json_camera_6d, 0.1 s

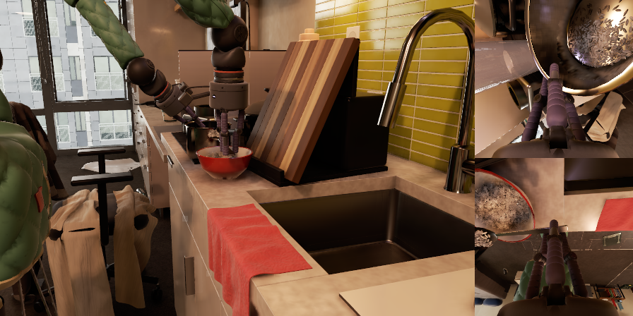R -21 -23 894, -2 95 30, 70 22 -68, 20. L -119 -103 1247, 61 56 56, -11 76 -64, 14. Camera 1205, 0 -97 -24
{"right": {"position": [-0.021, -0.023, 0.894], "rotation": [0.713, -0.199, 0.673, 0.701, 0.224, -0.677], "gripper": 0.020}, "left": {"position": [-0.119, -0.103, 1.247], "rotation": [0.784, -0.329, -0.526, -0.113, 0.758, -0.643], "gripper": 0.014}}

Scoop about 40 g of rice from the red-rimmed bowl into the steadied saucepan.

{"right": {"position": [-0.022, -0.027, 0.893], "rotation": [0.711, -0.201, 0.674, 0.703, 0.232, -0.672], "gripper": 0.000}, "left": {"position": [-0.118, -0.102, 1.248], "rotation": [0.789, -0.320, -0.524, -0.111, 0.766, -0.633], "gripper": 0.007}}
